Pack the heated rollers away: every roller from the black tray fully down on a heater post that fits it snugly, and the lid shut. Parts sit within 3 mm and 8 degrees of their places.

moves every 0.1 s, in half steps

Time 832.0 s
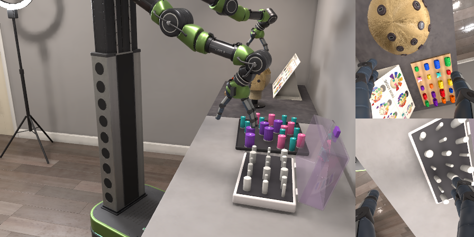C519 R553601544500600500581500441126t500425646i512574647m488574647e497514574 L630573798500600500419500559126t500575645i512426647m488426647e569502746

R494498501 L495496498t500499500i500501500m500501500
R492508502498500497500 L492496491500504500500t500491500i500509500m500509500
R490522503496500493500 L487494480500512500500t500488500i500512500m500512500
R482542505493500488500 L480494465500522500500t500489500i500511500m500511500
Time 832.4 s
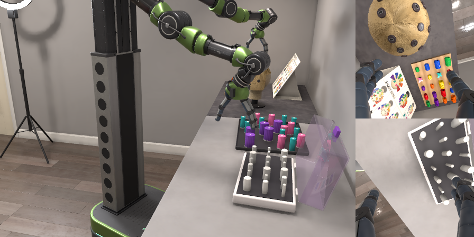C519 R553603544502600499581498441126t500425646i512574647m488574647e496517575 L629573797500600500421500561112t500565646i512436647m488436647e568505745

R476556506488502484500 L474490453499530498500t500489500i500511500m500511500
R465564511487502480500 L469488440499536498500t500489500i500511500m500511500
R456566515485502477500 L462488432499540498500t500489500i500511500m500511500
R444560522485500477500 L460486424500544500500t500489500i500511500m500511500
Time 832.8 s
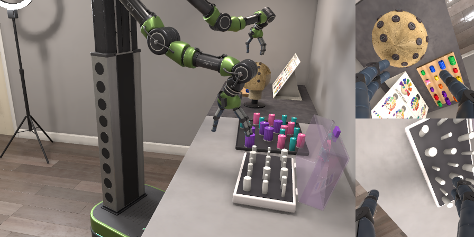C519 R550612545510599493580487441126t500425646i512574647m488574647e485532581 L626571789501600500432501574089t500554646i512447647m488447647e560522738

R433554528485500477500 L458486420498548501500t500489500i500511500m500511500
R423544534485500477500 L457484414498550501500t500489500i500511500m500511500
R416536538485500477500 L455482411497550499500t500489500i500511500m500511500
R407524543486500478500 L453480407497550499500t500499500i500501500m500501500
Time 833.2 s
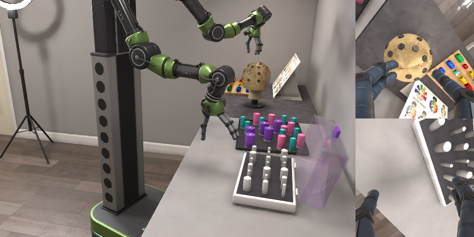C519 R539619550523596484577472443126t500425646i512574647m488574647e466548592 L619569776501600499454501589063t500541646i512460647m488460647e550536728

R399512545488500482500 L452480406497552499500t500490498i500508499m500508499
R394500548489500485500 L451480404498552501500t500496500i500504500m500504500
R390492550490500487500 L448480403498552501500t500490498i500508499m500508499
R387484552491500489500 L448478403498552501500t500480495i500516497m500516497
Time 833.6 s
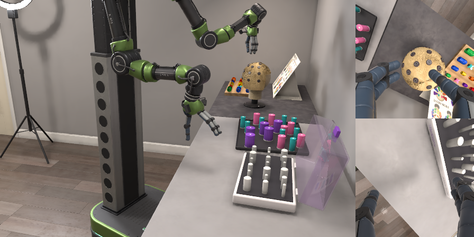C519 R521620558533592478574460445126t500425646i512574647m488574647e445557605 L611566759500600498485502599047t500532645i512468646m488468646e540545720

R385478553492500491500 L448478403497552499500t500501500i500501500m500501500
R385472553493500492500 L449478405497552499500i500496501m500496501
R387470552493500492500 L450478407497550499500
R389468551494500494500 L450478411498548501500
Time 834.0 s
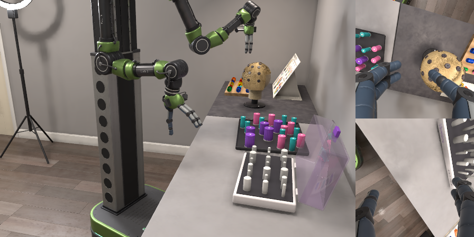C519 R506617566536590474572455447126t500425646i512574647m488574647e425559617 L604563745500600497510503599048t500533645i512468647m488468647e530551713

R393466551494500494500 L452478414498546501500
R400466547495500496500 L455480420498544501500
R407468543495500496500 L459482427499542498500
R419470536 L462484436499538498500
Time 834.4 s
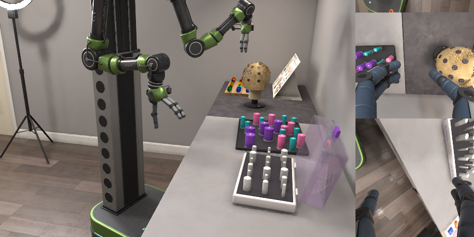C519 R488611574539587472570451448126t500425646i512574647m488574647e409556628 L596559731499600497537503593050t500534645i512467647m488467647e523554708

R431474532 L468486447497532499500
R451480523499500498500 L477490463498522501500
R471490514
L493496492500506500500
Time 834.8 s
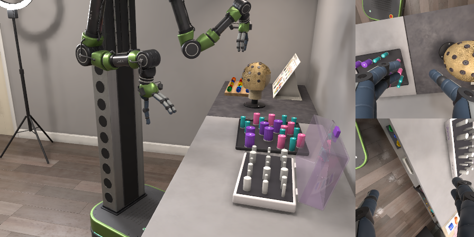C519 R481608577540587471570451449126t500425646i512574647m488574647e401553635 L593558725499600497547504588050t500534645i512467647m488467647e518555706

hold
hold
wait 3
R496498500 L496498500
hold
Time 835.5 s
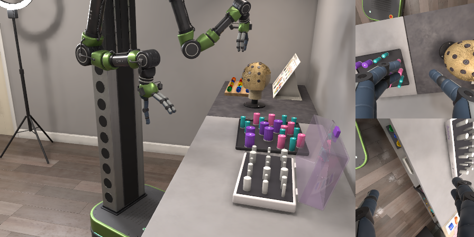C519 R480608578540587471570451449126t500425646i512574647m488574647e400552635 L593558725499600497548504587050t500534645i512467647m488467647e518556706

L496498500
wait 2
B500500499
B502497491
B506492478
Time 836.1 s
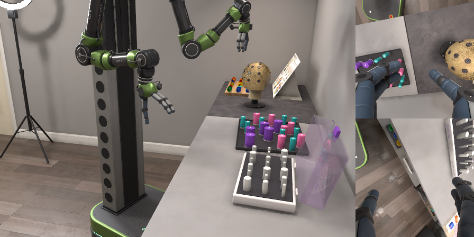C519 R479607577540587470569450448126t500425646i512574647m488574647e400552635 L594558722499600496550504587050t500534645i512467647m488467647e518556705

B511487462
B515482449
R498504492 B517478437
B519474430
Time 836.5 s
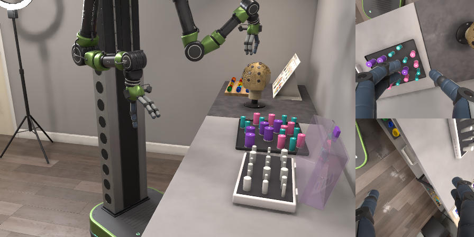C519 R464608562534587465560451437126t500425646i512574647m488574647e396552633 L600558688498600497563504578050t500534645i512467647m488467647e522556686

B520473425
B520473424
B519474425
L496498505 B518476431
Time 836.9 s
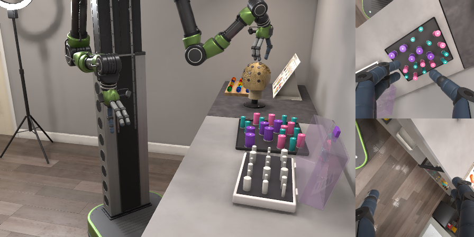C519 R439608547526587458546451426126t500425646i512574647m488574647e388552631 L599558641498600497578504563050t500534645i512467647m488467647e523556655

B516479441
B513483453
B509488467
B505494482
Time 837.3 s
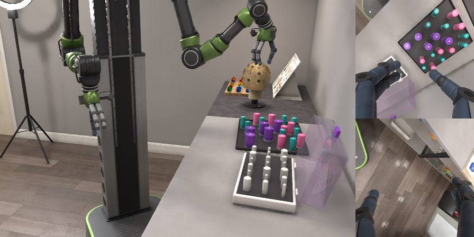C519 R424608540521587455536451421126t500425646i512574647m488574647e383552630 L594558614498600498585503553050t500534645i512467647m488467647e520556635

hold
hold
hold
hold
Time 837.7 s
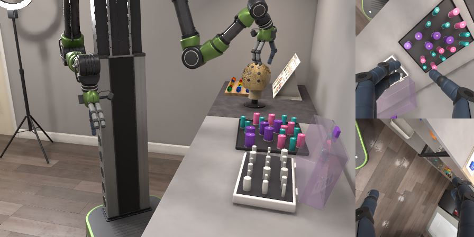C519 R424608541521587455536450421126t500425646i512574647m488574647e382552630 L594558614497600497585504553050t500534645i512467647m488467647e520556634

hold
hold
hold
hold
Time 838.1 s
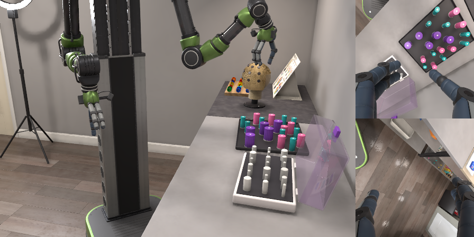C519 R424608540521587455536451421126t500425646i512574647m488574647e382552630 L594558613497600498585503552050t500534645i512467647m488467647e520556634

hold
R499500503 L499500503
R498506501e500508500 L498506501e500508500
R498518501e500520500 L498518501e500520500
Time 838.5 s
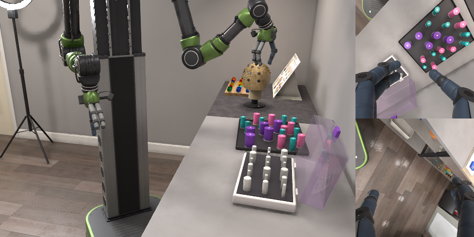C519 R424608541521587455536451421126t500425646i512574647m488574647e382552630 L594558614497600497585504553050t500534645i512467647m488467647e520556634

R498534501e500536500 L497532502e500536500
R498550501e500548500 L497548502e498548501
R498562501e500554500 L497562502e495556503
R498568501e500556500 L498568501e493558504
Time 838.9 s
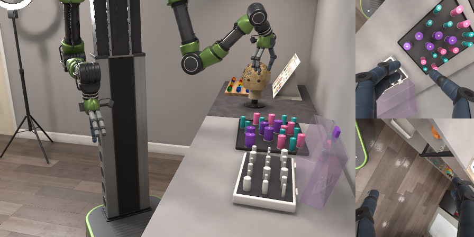C519 R424616540521587455536451421126t500425646i512574647m488574647e382559630 L594566614497600498585504553050t500534645i512467647m488467647e519562634

R498564501e500556500 L498564501e495558503
R498560501e500556500 L498560501e498556501
R498554501e500556500 L498552501e502556499
R498554501e500556500 L498552501e502556499
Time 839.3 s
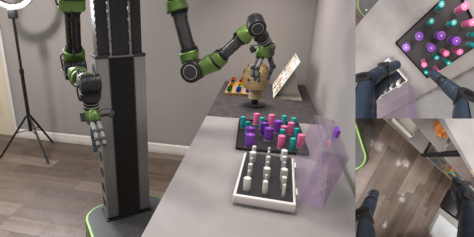C519 R424625540521587455536451421126t500425646i512574647m488574647e382568630 L594575614497600498585504552050t500534645i512467647m488467647e519571634

R498554501e500556500 L498552501e502556499
R498556501e500556500 L498554501e500556500
R498554501e500556500 L498554501e500556500
R498556501e500556500 L498556501e500556500
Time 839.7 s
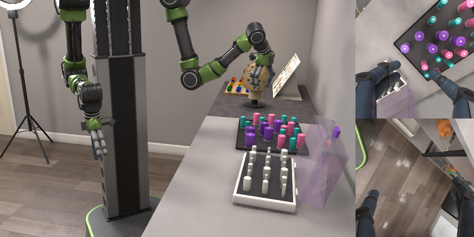C519 R424635540521587455536451421126t500425646i512574647m488574647e382577630 L594585614497600497585504552050t500534645i512467647m488467647e519580634

R498556501e500556500 L497554502e500556500
R498556501e500556500 L497554502e500556500
R498554501e500556500 L497552502e500556500
R498550501e500556500 L498550501e503556498
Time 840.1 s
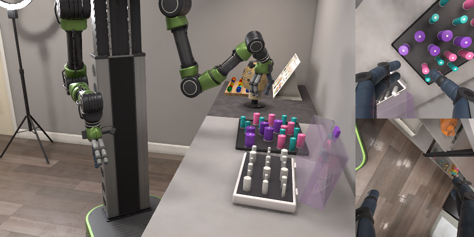C519 R424644540521587455536451421126t500425646i512574647m488574647e383586630 L594594614497600497585504552050t500534645i512467647m488467647e519589634

R498540501e500556500 L498540501e509554495
R498528501e500542500 L499526503e509538495
hold
L499504503
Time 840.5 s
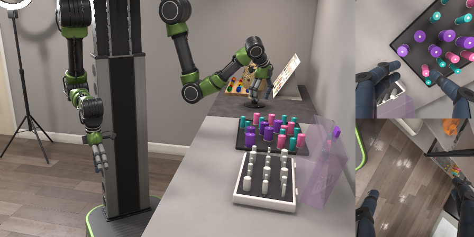C519 R424648540521587455536451421126t500425646i512574647m488574647e383593630 L594598614497600497585504552050t500534645i512467647m488467647e520596634

hold
hold
R499500503 L490520494
L481544486502502499500
L469570478
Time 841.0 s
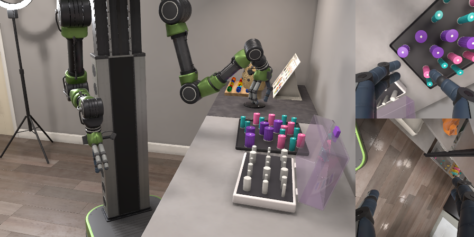C519 R424648541521587455536451421126t500425646i512574647m488574647e382593630 L593602613497600498585503552050t500534645i512467647m488467647e518597634

L465588474501504497500
L461600471501504497500
L460606470501504497500
L462608473501504497500
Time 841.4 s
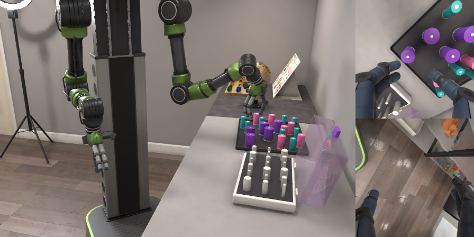C519 R424648541521587455536451421126t500425646i512574647m488574647e382593630 L587618608498600499586502550050t500534645i512467647m488467647e507599638

L466604476501504497500
L475594484501504497500
L485578490
L494552497
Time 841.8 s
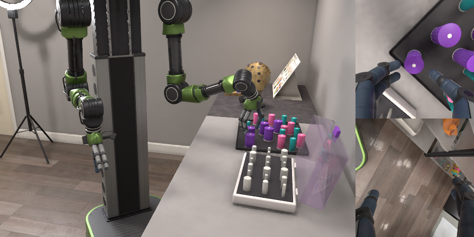C519 R424648541521587455536451421126t500425646i512574647m488574647e382593630 L584631605499600500587501549050t500534645i512467647m488467647e500600643

hold
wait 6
L500498500
hold
hold
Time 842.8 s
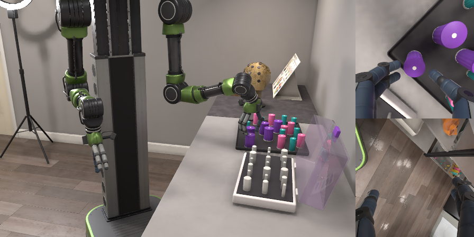C519 R424648541521587455536451421126t500425646i512574647m488574647e382593630 L584635605500600500587500549050t500534645i512467647m488467647e499600643

L501510502
L501522502
L501532502
L499534503
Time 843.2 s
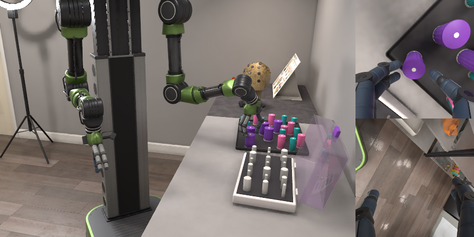C519 R424648541521587455536451421126t500425646i512574647m488574647e382593630 L584637605500600500587500549050t500534645i512467647m488467647e499600643

L499524503502502499500
hold
hold
L498500501500500500500
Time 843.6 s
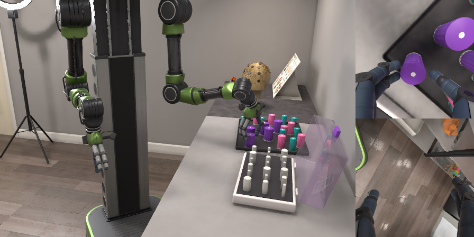C519 R424648541521587455536451421126t500425646i512574647m488574647e382593630 L584641605500600500588500548050t500534645i512467647m488467647e498600644

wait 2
L500500500t500496500i500505500m500505500
hold
L500502500t500496500i500505500m500505500
L498498501t500496500i500505500m500505500
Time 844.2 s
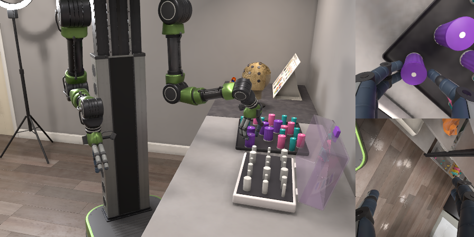C519 R424648541521587455536451421126t500425646i512574647m488574647e382593630 L584641605500600500588500548043t500531645i512471647m488471647e498600644

L498482501t500496500i500505500m500505500
L502462495t500496500i500505500m500505500
L514440464500498500500t500500501i500501500m500501500
L531428428t500495499i500504499m500504499
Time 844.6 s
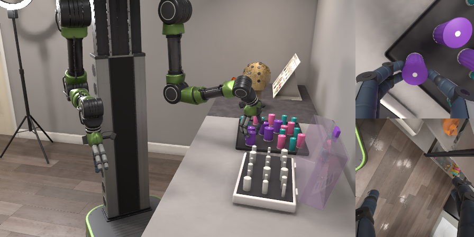C519 R424648541521587455536451421126t500425646i512574647m488574647e382593630 L584637604500600500587500548039t500530646i512473647m488474647e500600643

L544426395500496500500t500489497i500508498m500507498
L549430379500494500500t500486495i500510497m500510497
L551436370500494500500t500487496i500510497
L550440369500494500500t500487497i500512497m500511497
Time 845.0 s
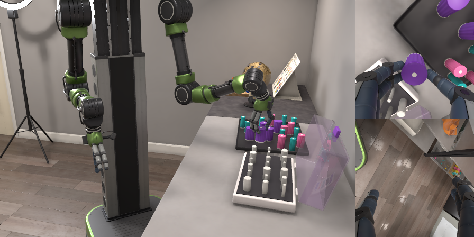C519 R424648541521587455536451421126t500425646i512574647m488574647e382593630 L591627589500600501586500550036t500527645i512474647m488475647e514597630

L552446368498494501500
L554454367497494499500
L553464365497494499500
L551476370499494498500
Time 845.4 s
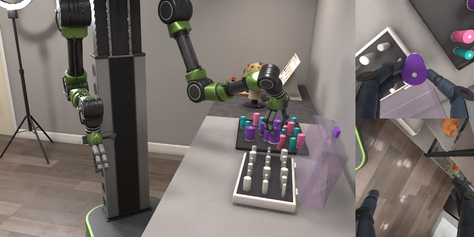C519 R424648541521587455536451421126t500425646i512574647m488574647e382593630 L599619567500600500585500553036t500527645i512474647m488475647e528589613

L538492401
L525504438499496498500
L509508472
hold
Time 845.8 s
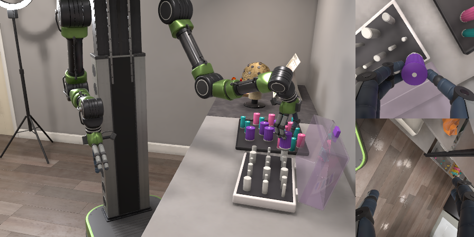C519 R424649540521587455536451421126t500425646i512574647m488574647e382593630 L606618552500600501583500555036t500527645i512474647m488475647e534582604

hold
hold
hold
L498504501
L497508499
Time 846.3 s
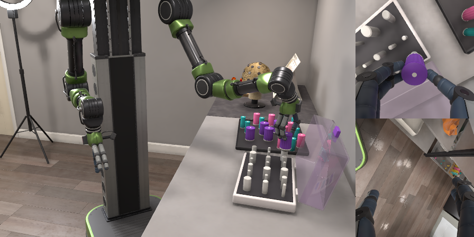C519 R424648541521587455536451421126t500425646i512574647m488574647e382593630 L606619551500600500583500556036t500527645i512474647m488475647e534582604

L497514499
L497518499
L498524501498500501500
L499532503499500503500
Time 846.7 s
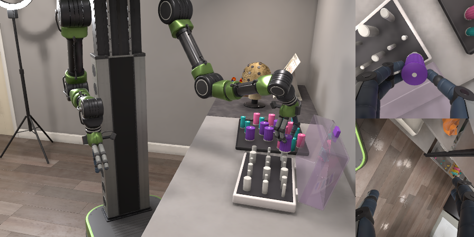C519 R424648541521587455536451421126t500425646i512574647m488574647e382593630 L606622551500600500583500556036t500527645i512474647m488475647e534582604

L501542502
L501552502499500503500
L501550502
L499540503
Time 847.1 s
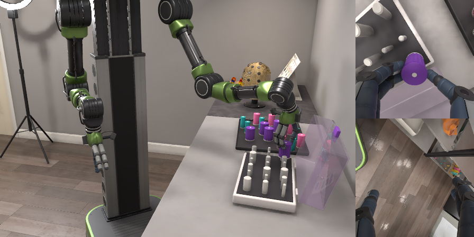C519 R424648541521587455536451421126t500425646i512574647m488574647e382593630 L606628551499600500583501556036t500527645i512474647m488475647e534582604

L498524501
hold
hold
hold
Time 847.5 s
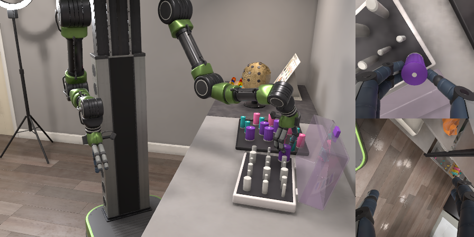C519 R424648541521587455536450421126t500425646i512574647m488574647e382593630 L606632551499600499583501556036t500527645i512474647m488475647e534583605

Lt500491498i500509498m500508498
L498500501t500497499i500503499m500503499
L498496501t500501500i500499500m500499500
L498490501t500502500i500498500m500498500
L498474501t500503500i500497500m500497500
L501458506t500503500i500497500m500497500
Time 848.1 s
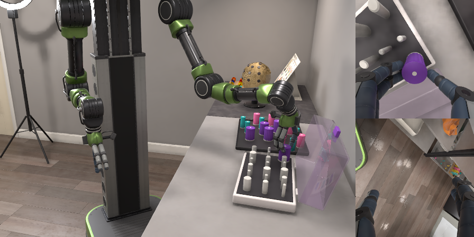C519 R424648540521587455536451421126t500425646i512574647m488574647e382593630 L606630551498600500583502556042t500531645i512471647m488472647e534583605

L512450525498498501500
L527456549498496501500t500501500i500498500m500497500
L547470577
L565486599500494500500
